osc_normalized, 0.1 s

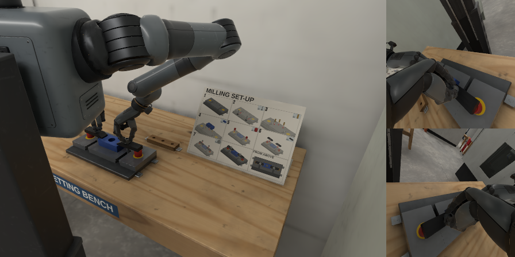R 379 -73 107, 0 -1 -100, -22 97 -1, 9, tips 17 34 123, 24 58 125, 6 62 125, -14 43 56. L 448 90 109, 1 -2 -100, 76 64 0, 10, tips 17 -31 123, 24 -57 125, 6 -58 125, -13 -42 57. Base. Camera -446 -421 637, 87 9 -49, 11 -99 2

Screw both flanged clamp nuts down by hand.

[-0.008, 0.001, 0.006, 0.016, 0.009, -0.161, 1.00, 0.000, 0.000, 0.000, 0.000, 0.000, 0.000, 0.000, 0.000, 0.000, 0.000, 0.000, 0.000, 0.004, -0.001, 0.001, -0.002, 0.002, -0.115, 1.00, 0.000, 0.000, 0.000, 0.000, 0.000, 0.000, 0.000, 0.000, 0.000, 0.000, 0.000, 0.000, 0.000, 0.000, 0.000]
